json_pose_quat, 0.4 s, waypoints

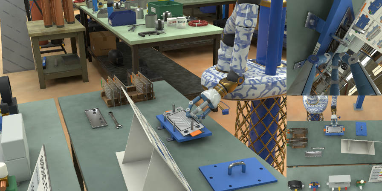R 424 274 61, 85 2 -52, 53 -4 85, 0, tips 0 -10 147, 5 5 146, -4 5 146. Base. Camera 1025 1493 703, -29 -88 -37, -94 33 -5
{"arm": {"position": [0.424, 0.274, 0.061], "rotation": [0.332, 0.626, 0.609, 0.357], "gripper": 0.000, "thumb": [0.000, -0.010, 0.147], "index": [0.005, 0.005, 0.146], "middle": [-0.004, 0.005, 0.146]}, "base": [0.000, 0.000, 0.000]}

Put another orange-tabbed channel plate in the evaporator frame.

{"arm": {"position": [0.424, 0.273, 0.059], "rotation": [0.326, 0.628, 0.613, 0.351], "gripper": 0.006, "thumb": [0.000, -0.013, 0.147], "index": [0.009, 0.006, 0.146], "middle": [-0.008, 0.006, 0.146]}}
